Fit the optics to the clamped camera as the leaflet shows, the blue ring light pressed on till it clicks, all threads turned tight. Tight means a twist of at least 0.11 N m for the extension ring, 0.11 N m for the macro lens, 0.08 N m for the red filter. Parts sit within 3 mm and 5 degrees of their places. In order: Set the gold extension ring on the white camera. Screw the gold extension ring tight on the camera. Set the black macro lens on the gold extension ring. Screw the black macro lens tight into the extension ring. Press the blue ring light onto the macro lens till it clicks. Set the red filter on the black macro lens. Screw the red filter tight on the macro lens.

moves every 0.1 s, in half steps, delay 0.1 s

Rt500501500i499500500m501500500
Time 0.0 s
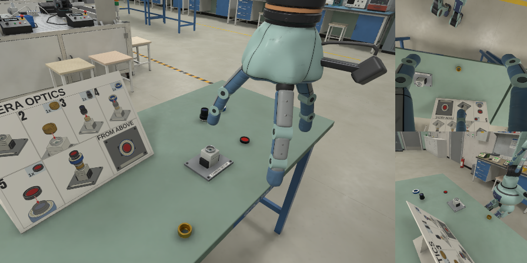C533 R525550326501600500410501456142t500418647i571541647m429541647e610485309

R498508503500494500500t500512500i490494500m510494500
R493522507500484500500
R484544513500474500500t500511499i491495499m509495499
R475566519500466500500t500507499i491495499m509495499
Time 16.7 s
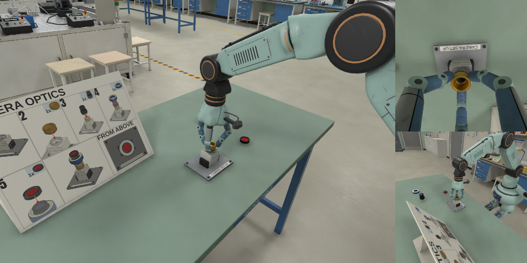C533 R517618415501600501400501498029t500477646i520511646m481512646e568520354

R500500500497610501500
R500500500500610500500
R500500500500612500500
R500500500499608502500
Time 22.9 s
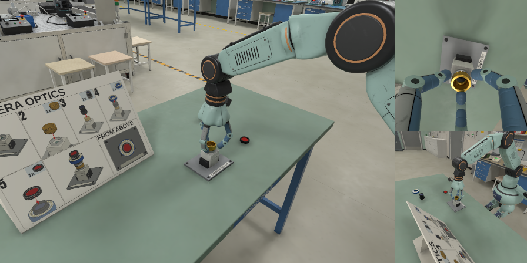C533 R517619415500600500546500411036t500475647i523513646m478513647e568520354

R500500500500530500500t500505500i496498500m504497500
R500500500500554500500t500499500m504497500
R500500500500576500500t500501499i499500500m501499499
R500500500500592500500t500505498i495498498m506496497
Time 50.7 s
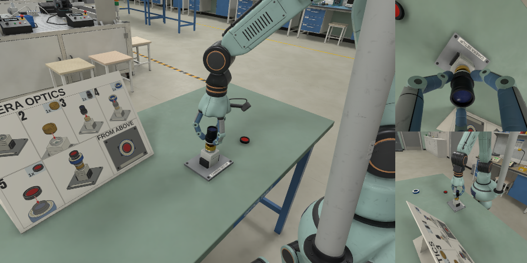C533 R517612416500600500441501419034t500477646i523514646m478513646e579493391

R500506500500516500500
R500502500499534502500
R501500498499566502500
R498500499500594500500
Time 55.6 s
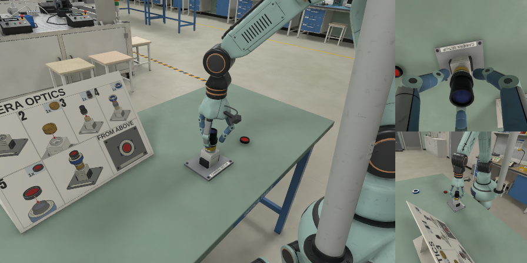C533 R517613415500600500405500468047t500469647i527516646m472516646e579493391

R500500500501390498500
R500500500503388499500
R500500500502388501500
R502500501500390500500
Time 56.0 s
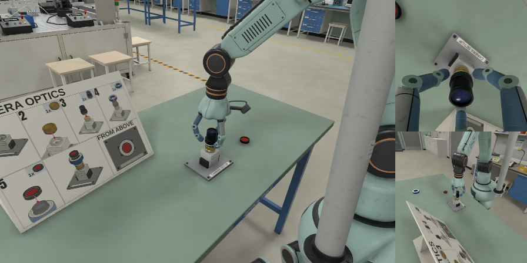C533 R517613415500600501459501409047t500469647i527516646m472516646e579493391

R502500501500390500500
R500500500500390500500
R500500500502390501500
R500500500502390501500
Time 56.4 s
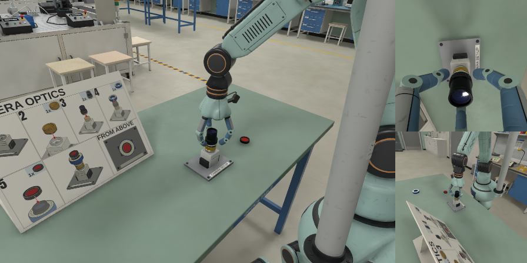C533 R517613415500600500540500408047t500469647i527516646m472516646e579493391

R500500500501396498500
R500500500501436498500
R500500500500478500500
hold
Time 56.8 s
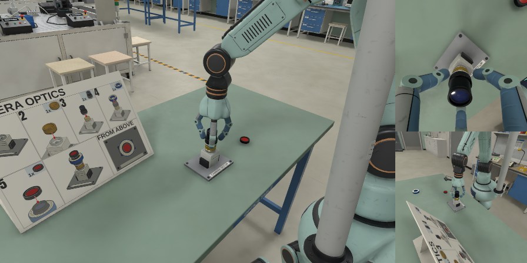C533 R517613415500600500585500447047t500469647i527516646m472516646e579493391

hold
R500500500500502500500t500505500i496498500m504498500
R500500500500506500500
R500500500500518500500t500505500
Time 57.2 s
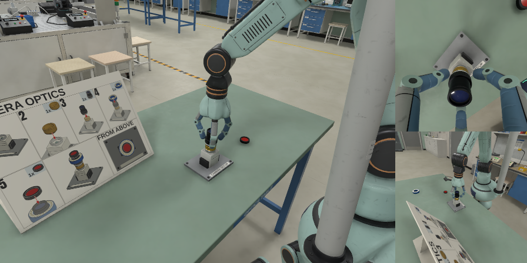C533 R517613415500600500584500446043t500471647i526515646m474515646e579493391

R500500500500530500500t500501500i496498500m504498500
R500500500500554500500i496498500m504498500
R500500500500576500500m499500500
R500500500500594500500i496498500
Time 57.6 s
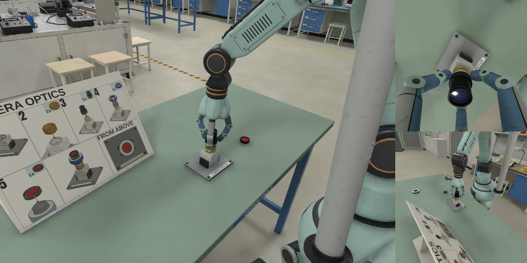C533 R517613415500600500563500423037t500473647i522513646m477515647e579493391

R500500500500604500500t500504499i497498499m504496499
R500500500500608500500t500508497i492495496m510493496
R498500499499612502500t500512496i487493494m516490494
R499500502499612502500i486493493
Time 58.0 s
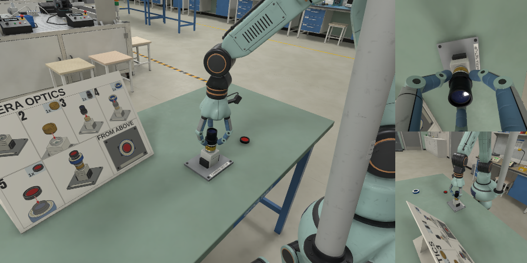C533 R517613415500600501491501400035t500475646i521511646m477514647e579493391

R499500502498612499500
R500500500498612499500
R499500502500610500500
R499500502500610500500i485494494
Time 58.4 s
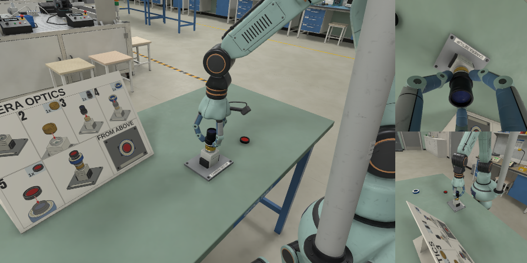C533 R517613415500600500420500441034t500476646i522511646m478515647e578493391

R499500502500608500500
R501500503499610502500
R501500503499612502500
R501500503498610499500
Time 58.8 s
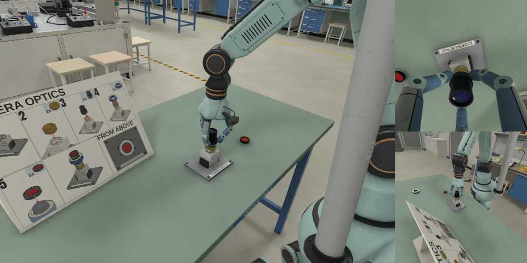C533 R517613415500600500402500519034t500476646i522511646m478515647e579493391

R501500503498610499500i485495494
R501500503500610500500
R502500501500610500500
R502500501500612500500i484495493m512490494
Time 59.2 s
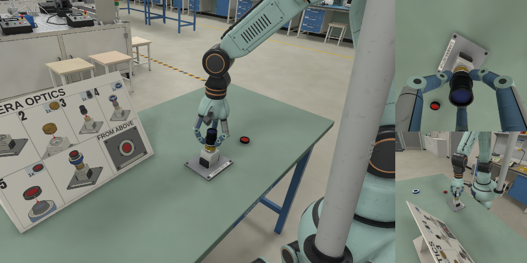C533 R517613415500600500447500585034t500475646i522511646m479514647e578493391

R503500502500612500500
R503500502499610502500
R503500502499610502500
R503500499498610499500
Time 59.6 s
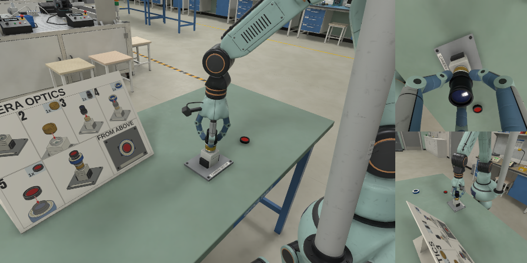C533 R516613415500600500527500596034t500475647i522511646m478514646e578493391

R503500499498610499500
R503500499500610500500
R503500499500610500500
R503500499498610499500i484496494m513492494
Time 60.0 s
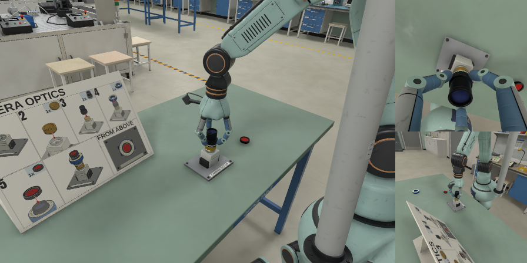C533 R517613415499600500590501544034t500475647i522511646m478513646e579493391

R501500498498602499500
R501500498501562498500
R501500498501524498500
R501500498500504500500
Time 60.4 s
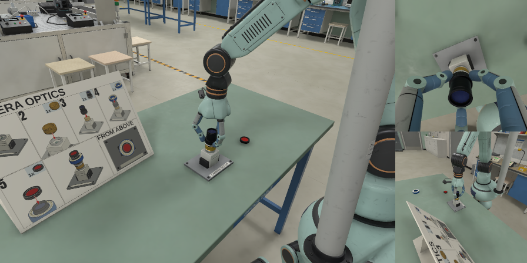C533 R517613415500600500599500487034t500475647i521511646m478514647e578493391

hold
Rt501508497i488497496m511494496
R501500498500496500500t500503499i496499499m504498499
R501500498500492500500t500499500i501501500m499501500
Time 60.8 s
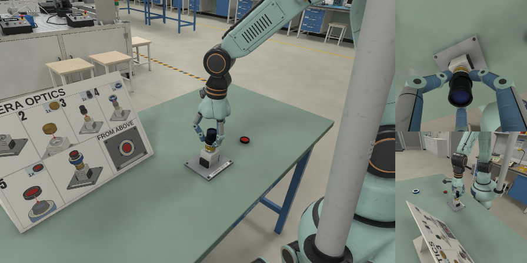C533 R517613415499600500599501486035t500475647i521511646m478514647e579493391

R501500498500484500500t500497500i503502500m497502500
R501500498500470500500t500495500i504502500m496502500
R501500498500446500500t500495500i505503500m496502500
R500500500501424498500i503503500m498501500
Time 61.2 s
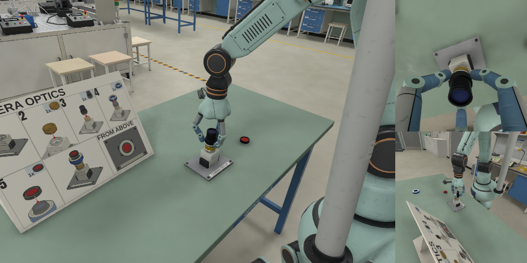C533 R517613415499600500600501504043t500471647i525513646m474516647e579493391

R500500500501406498500
R500500500500394500500
R500500500499392502500
R499500502500390500500
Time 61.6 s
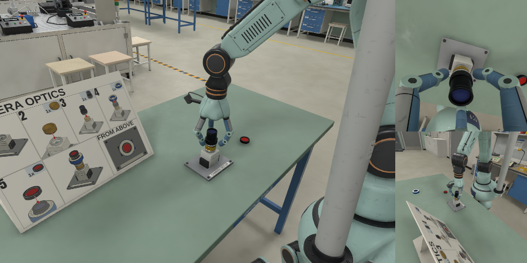C533 R517613415500600500572500569047t500468647i527516647m473516647e578493391

R499500502502388501500
R500500500502390501500
R501498498500390500500
R500500500500390500500
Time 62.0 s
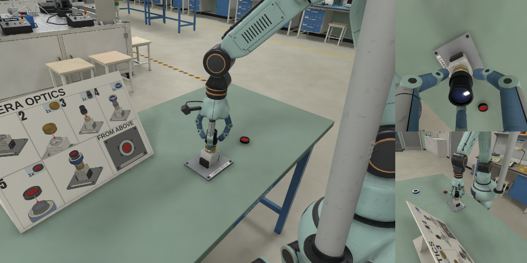C533 R517613415500600500497500600047t500468647i527516647m473516647e579493391

R500500500500390500500
R500500500500390500500
R500500500500390500500
R500500500503388499500
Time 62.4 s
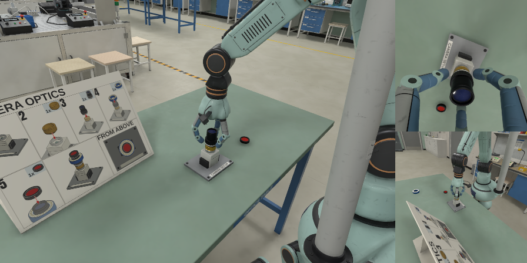C533 R517613415500600500424500565047t500468647i527516647m473516647e578493391

R500500500502390501500
R500500500500388500500
R500500500501390498500
R500500500501390498500
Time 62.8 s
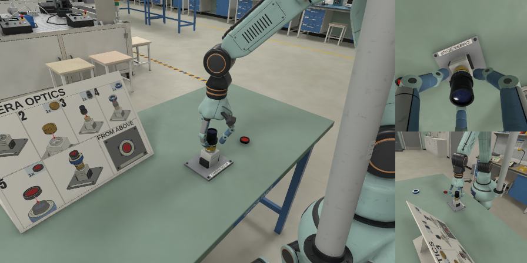C533 R517613415500600500401500488047t500468647i527516647m473516647e578493391

R500500500500390500500
R500500500500388500500
R500500500502390501500
R500500500502392501500
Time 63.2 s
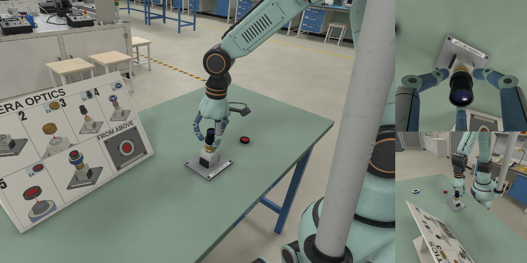C533 R517613415500600500442500419047t500468647i527516647m473516647e579493391

R500500500500390500500
R500500500500388500500
R500500500500390500500
R500500500502390501500
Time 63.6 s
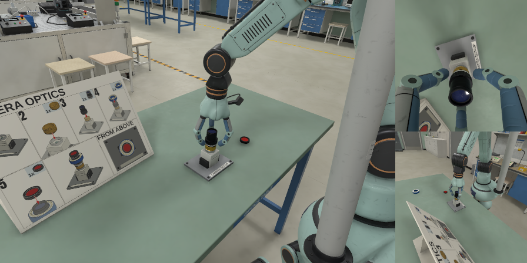C533 R517613415500600500521500402047t500468647i527516647m473516647e579493391

R500500500502388501500
R500500500502396501500
R500500500500438500500
R500500500500478500500
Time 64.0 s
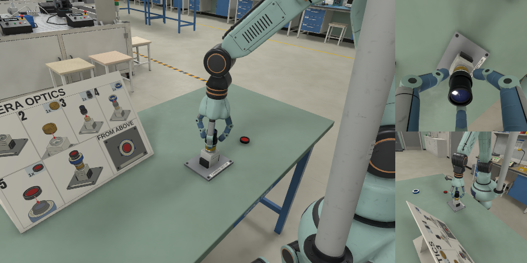C533 R517613415499600500583501444047t500468647i527516647m473516647e579493391

hold
hold
R500500500500504500500t500506500i496497500m505497500
R500500500500508500500
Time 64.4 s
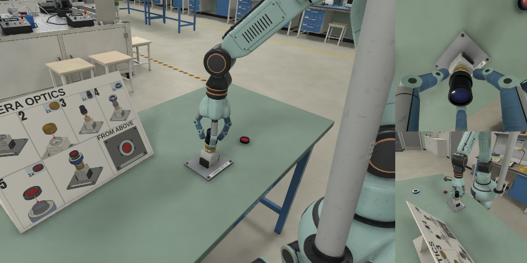C533 R517613415499600500585500448047t500468647i527516647m473516647e579493391

R500500500500516500500t500506500m505497500
R500500500500530500500t500506500i496498500m505497500
R500500500500554500500t500501499i496498500m501499499
R500500500500576500500t500502499i499500500m502498499
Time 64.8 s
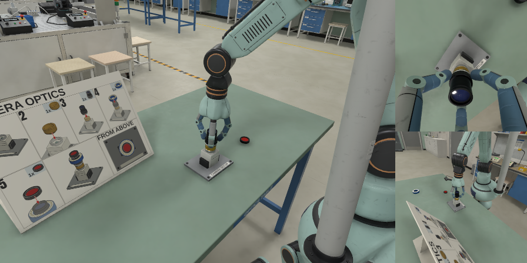C533 R517613415499600500574501433037t500474648i523513647m478514647e579493391

R501500498498592499500t500506498i494497498m507495497
R500500500498604499500t500511496i489494495m512492495
R500500500498610499500t500514495i486492493m515491493
R500500500500610500500
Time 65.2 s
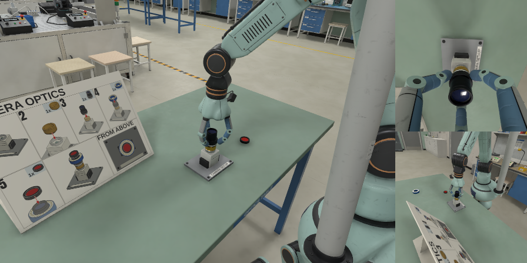C533 R517613415500600500512500401035t500475647i522513646m478513647e578493391

R500500500500612500500i487492494
R501500498500610500500
R501500498498610499500
R500500500498612499500
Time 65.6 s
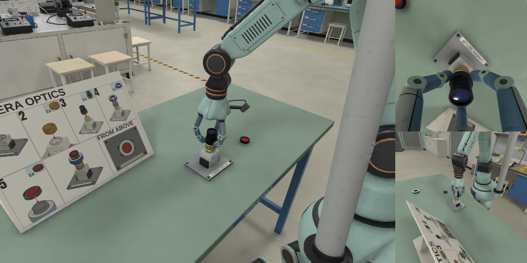C533 R517613415500600501434501424034t500475647i522513646m479513647e578493391

R500500500500610500500
R501500498499610502500
R501500498499610502500
R500500500498612499500
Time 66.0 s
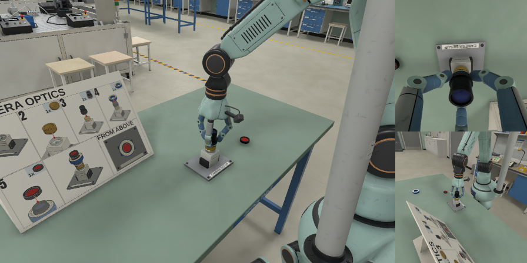C533 R517613415500600500400500497034t500475647i522513646m479513646e578493391

R500500500498610499500
R500500500500608500500
R500500500500608500500
R500500500499610502500
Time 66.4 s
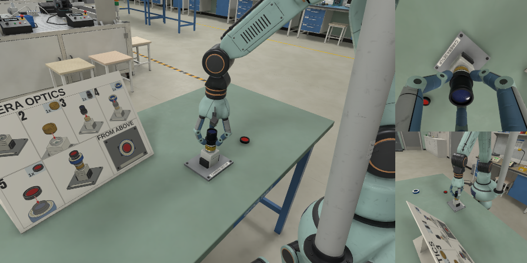C533 R517613415501600500430501572034t500475647i522513646m479513646e578493392

R500500500499612502500
R500498500500612500500
R500500500500612500500
R500500500500610500500
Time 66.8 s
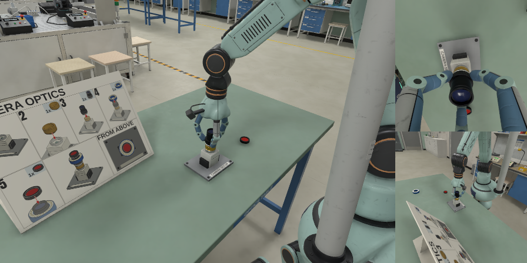C533 R517613415500600500506500600034t500475647i522513646m479513646e578493391

R500498500500610500500
R500500500500612500500
R500500500500610500500
R500498500500610500500
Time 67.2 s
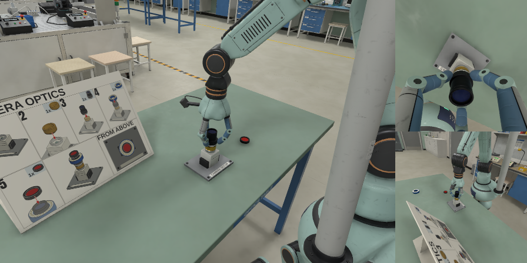C533 R517613415500600500578500563034t500475647i522513646m479513646e578493391

R500500500500610500500i487491494m513490494
R502500501500604500500
R502500501500564500500
hold
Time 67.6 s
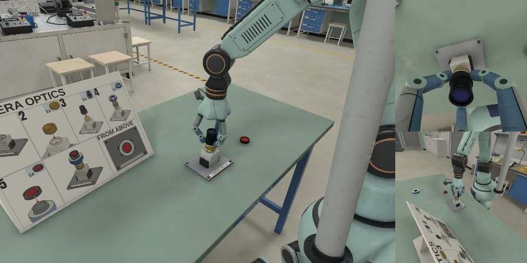C533 R517613415500600500600500491034t500475647i522512646m479513646e578493391

R500500500500504500500
hold
Rt500510496i489493495m511492495
Rt500506498i493495497m507495497
R500500500500496500500t500502499i498498499m502498499
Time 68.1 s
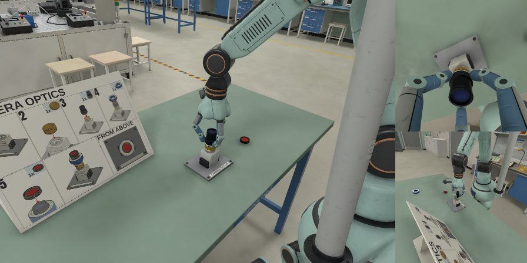C533 R517613415500600500599500487034t500475647i522512646m479513646e578493391

R500500500500492500500t500499500i501500500m499501500
R500500500500484500500t500497500i503501500m497502500
R500500500500470500500t500496500i504502500m496503500
R500500500500448500500t500495500i505503500m495503500
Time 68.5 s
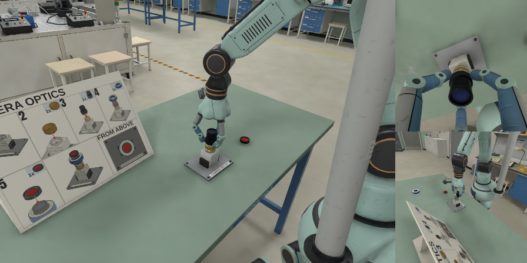C533 R517613415500600500600500496040t500472647i524514646m477514647e578493391

R500500500500424500500t500497500i503502500m497501500
R500500500500406500500i501501500
R500500500500394500500
R500500500500390500500
